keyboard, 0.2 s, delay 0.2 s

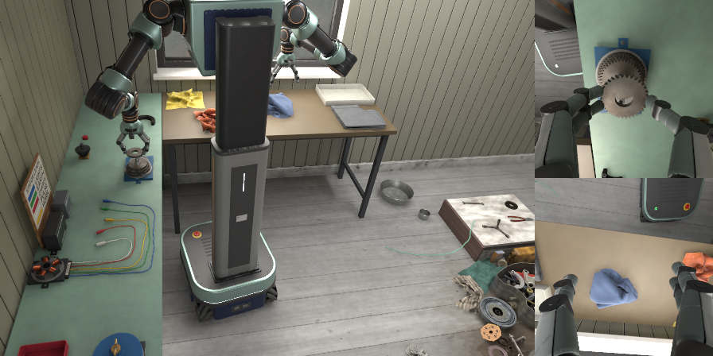R 148 852 1869, 0 100 0, -93 0 -37, 126, tips 0 -75 146, 12 74 147, -12 74 147. L -475 1012 1435, 0 100 0, -98 0 -19, 57, tips 0 39 145, 12 -36 146, -12 -35 146. Base. Camera 1123, 5 61 79, 100 -8 0

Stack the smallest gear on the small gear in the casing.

L> d2 f3 s1 x15
